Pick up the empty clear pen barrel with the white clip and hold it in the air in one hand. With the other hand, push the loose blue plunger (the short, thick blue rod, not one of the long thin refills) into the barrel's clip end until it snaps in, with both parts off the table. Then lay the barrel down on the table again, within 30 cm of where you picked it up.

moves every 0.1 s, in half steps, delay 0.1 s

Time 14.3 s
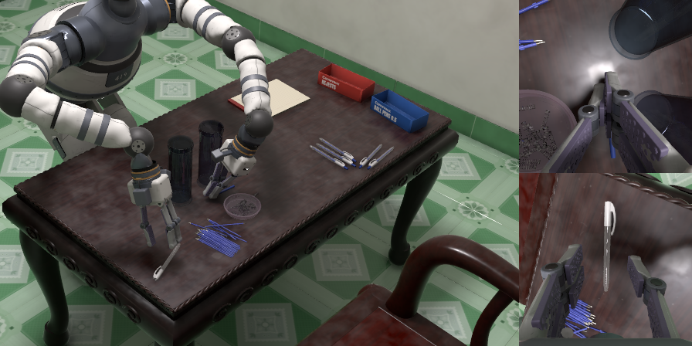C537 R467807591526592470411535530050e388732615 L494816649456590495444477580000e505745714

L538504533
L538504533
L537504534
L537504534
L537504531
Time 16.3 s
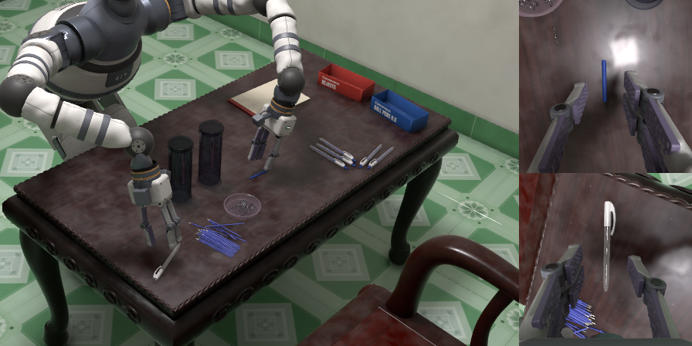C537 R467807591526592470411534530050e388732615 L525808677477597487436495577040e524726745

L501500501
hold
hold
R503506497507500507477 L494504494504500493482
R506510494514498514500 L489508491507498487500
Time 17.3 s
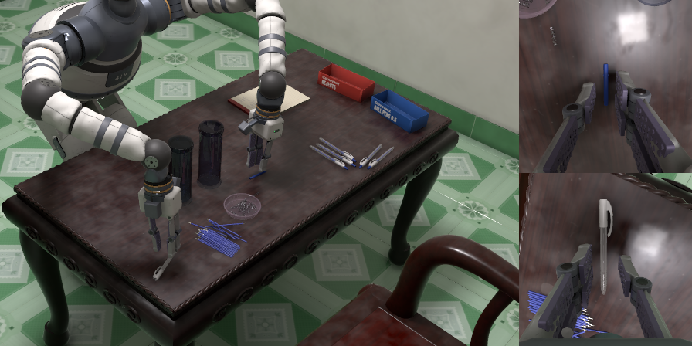C537 R469810589508599489407512534027e400734615 L522811674494600496435499576022e518721736

R509520494517500514500 L487520490507500490500
R506524494510500507500 L493520493
R503526494503500503500 L497520497
R501524496 L499520499
R501520499e504518499 L500518500
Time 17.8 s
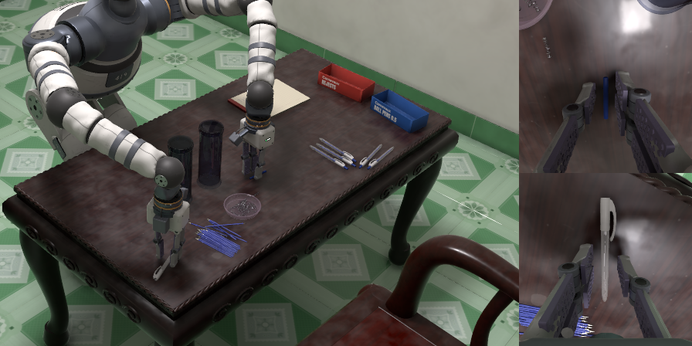C537 R470815588500600501406500534027e412741618 L519815672500600500435500576022e514721729

R500516500e500518497 L500514500
R499512499 L500510500
L500508500
hold
hold
R500510500500500500490 L500508500500500500478
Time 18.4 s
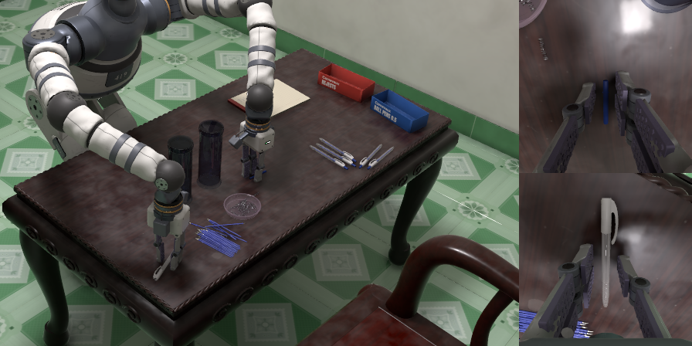C537 R471817588500600500406500533027e413743618 L519817672500600500435500576022e514723729

R500510500500500500490
R500510500500500500490
hold
hold
R501508499500500500482
hold
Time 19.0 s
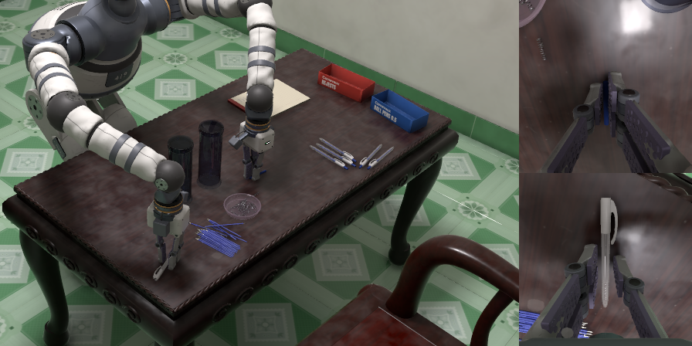C537 R470818588500600500406500534014e413743618 L519818673500600500435500576006e514723729

hold
R500496500 L507496499
R501476504 L521480496e508504509
R503446511500496497500 L528454492499496501500
R504420518500488492500 L524428493493492504500
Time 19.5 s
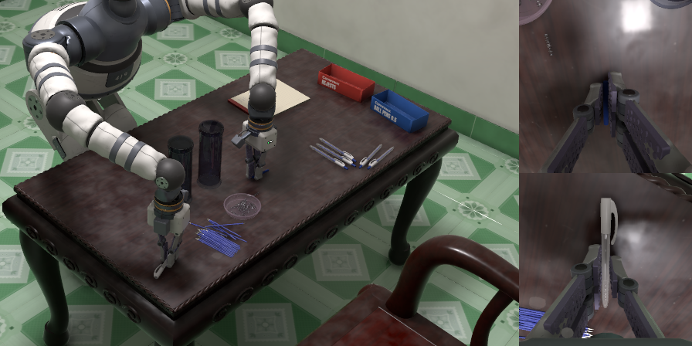C537 R471815588500600500406500533008e412743618 L522815672500600500435500576006e514723729

R504402527500480483500 L513410487486480511500
R507392538502474479500 L503402483476466518500
R511386548502470476500 L493402476473454527500
R511386554502468476500 L487406470471450534500e517480554
R512390561502466476500 L488410462474450539500e517494543
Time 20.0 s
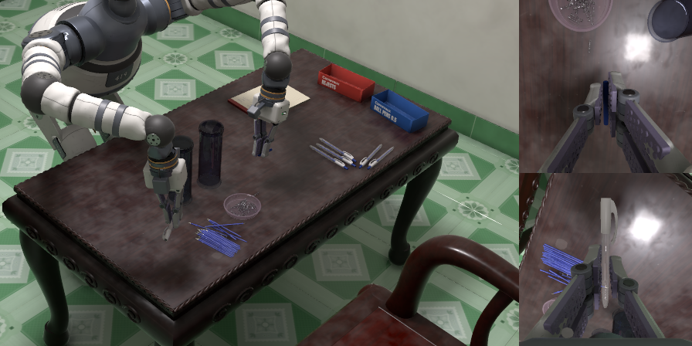C537 R473791596516599500402516515008e400731616 L523794668489598483418501557006e517715739

R512396569500466477500 L488414459477452542500e515504530
R515404578500466480500 L485420456483456545500
R516412588500464480500 L481428455490458549500
R518422598502462482500 L478436455494458554500
R519438608503460483500 L476444456501460555500
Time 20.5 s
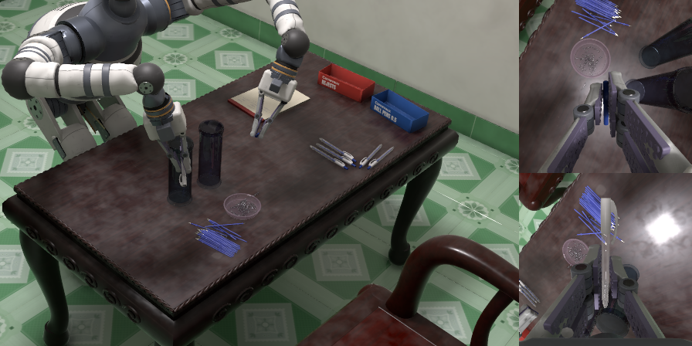C537 R476767615533594506407533487008e391723617 L519773658465585461407473524006e519715745

R520458618504460484500 L476452459505464557500
R520478623506458483500e511502500 L476458462511466557500
R520494626507458484500 L476464464514468557500
R520506629509458486500 L476470470518470558500
R519510619509468489500 L478478477518474555500
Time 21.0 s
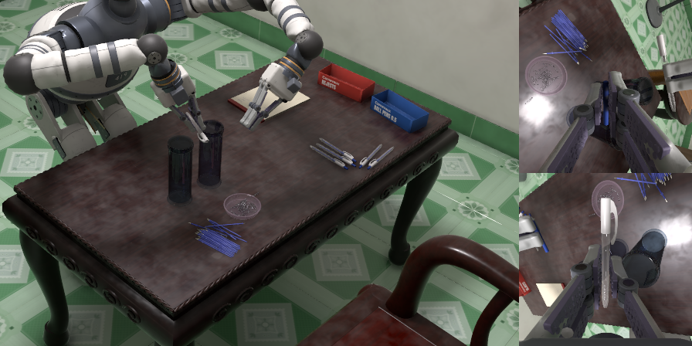C537 R481760643540589521421545459008e392720618 L513762649442567453427432493006e519720738

R518508606506480492500 L479486484518478550500e489510477
R515500586 L479492490515484538500e482490479
R511492568 L482494493513488530500e478480480
R507488547 L483496497508492520500e483480489
R504488530 L483498500
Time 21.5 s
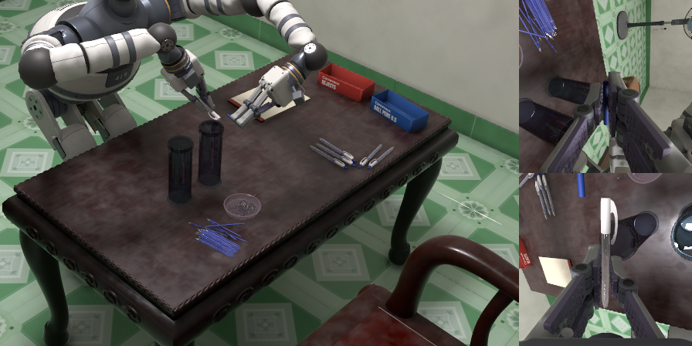C537 R485760665541587528429550451008e400718620 L508759646429551451456414473006e516722732

R503492517 L486500503501498501500
hold
hold
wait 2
L499502501
L497502500
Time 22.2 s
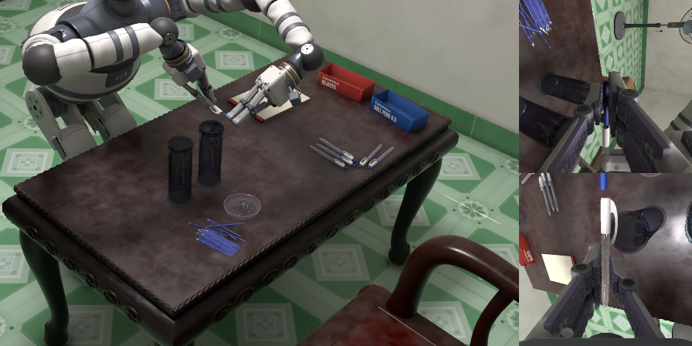C537 R485758668541587528429550451008e402716621 L506759646429550451459413472006e515719732

L494500503
L494500506
L497500506
L497502506
L496500504
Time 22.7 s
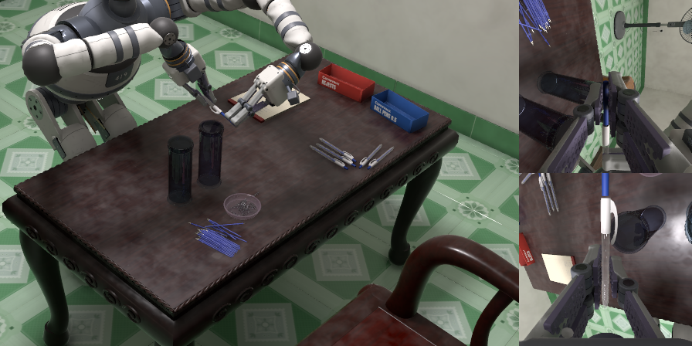C537 R485758668541587528429550451008e402716621 L505759647429550451459413472006e515717734

L496500507
L494500508
L494500508
L493500510
L493500510
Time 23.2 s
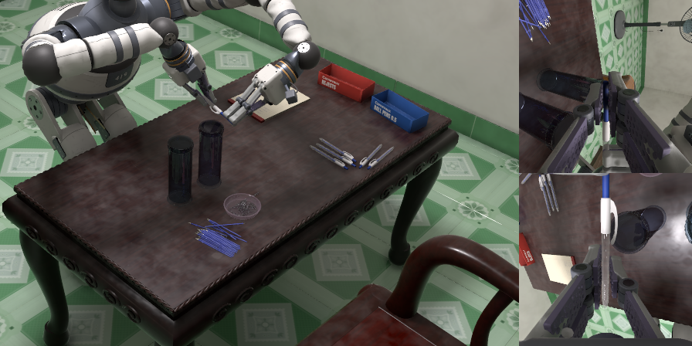C537 R485758668541587528429550451008e402716621 L504759648429550451459413472006e515716736

L493500510
L493500510
L494498508
L494500508
L497500506
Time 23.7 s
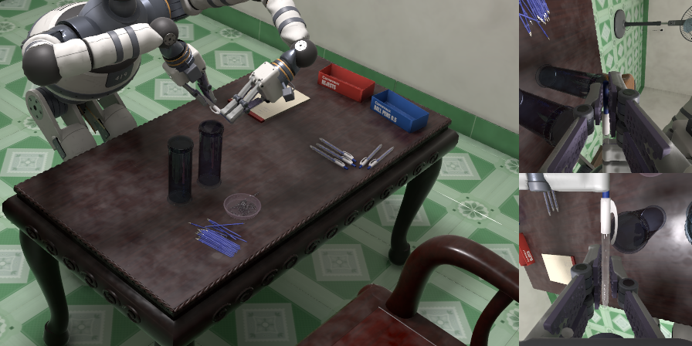C537 R485758668541587528429550451008e402716621 L502759651429550451459413472006e516713738

hold
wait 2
L500500500500500500510
L500500500500500500508
hold
hold
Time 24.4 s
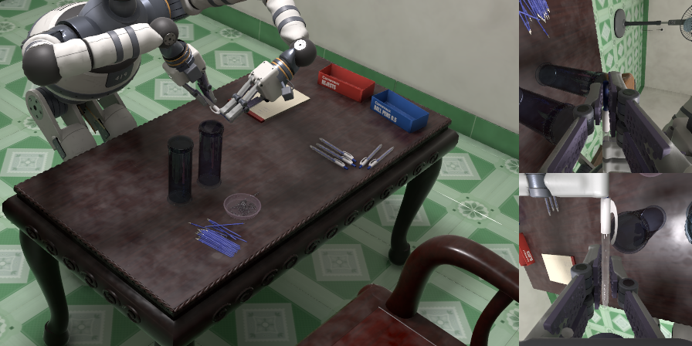C537 R485758668541587528429550451008e402716621 L502759652429550451459413472007e516713739

hold
R500498500
L504500493
L510502479
L514502469
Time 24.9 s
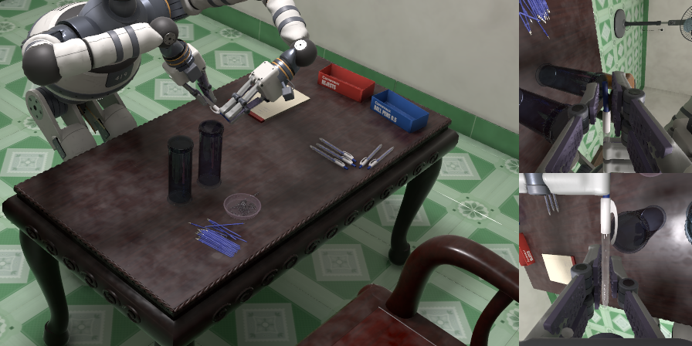C537 R485758668541587528429550451008e402716621 L503759651429550451458413472014e516713739

L516502465
L510496470
L497486477
L490484490
L490488501
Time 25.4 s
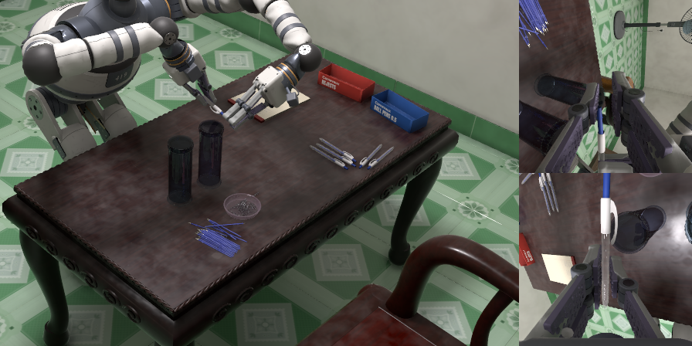C537 R485758668541587528429550451008e402716621 L504758644429550451459413472014e513719731

L493496510
L493500513
L491500511
L490500513
L493500513
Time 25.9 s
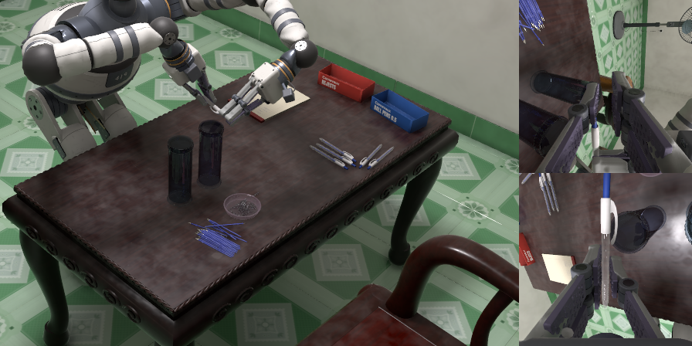C537 R485758668541587528429550451008e402716621 L502757646429550451459413472014e514715733

L491500514
L491500511
L491500511
L493500513
L493500513
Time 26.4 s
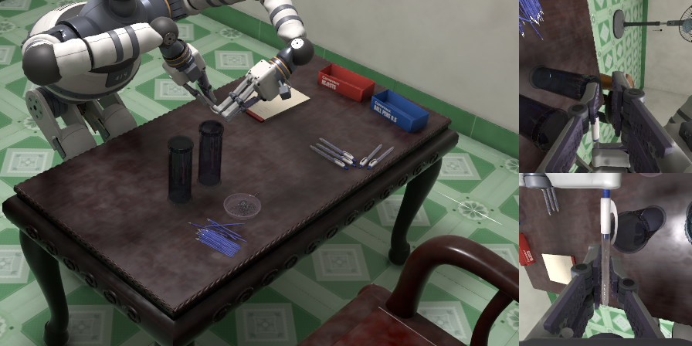C537 R485758668541587528429550451008e402716621 L500757649429550451459413472014e514712737

L491500511
L490500513
R501500499 L489500514
L487500515
L489502514
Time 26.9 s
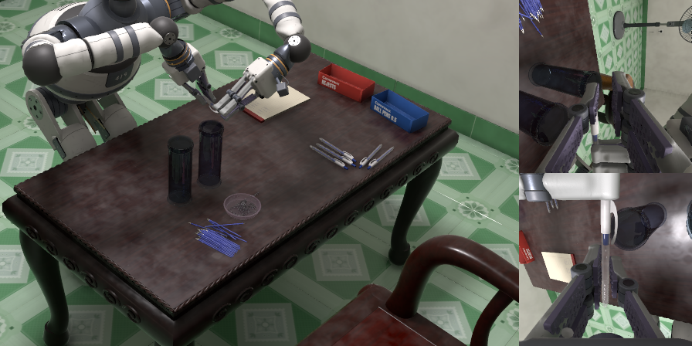C537 R485758669541587529429550451008e402716621 L499757652429550450458413472014e515710740

L494500508
hold
hold
hold
R487494487497502503500 L501498501
R469488477496504507500 L509496497
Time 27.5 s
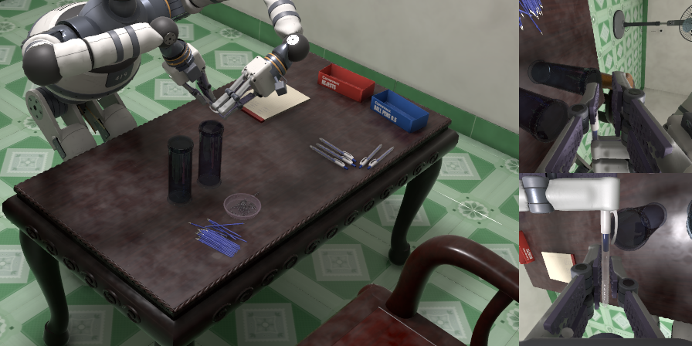C537 R485758669541587529429550451008e402716621 L498757652430550450458413472014e515709742

R448484459494508511500e459498493 L516496493503500497500
R435486446493508516500e452502491 L518496487503498494500
R428492427491508520500e448506490 L516498485504494490500
R431500413491508520500 L516500485504494487500
R438512401491510520500 L516500485506492486500
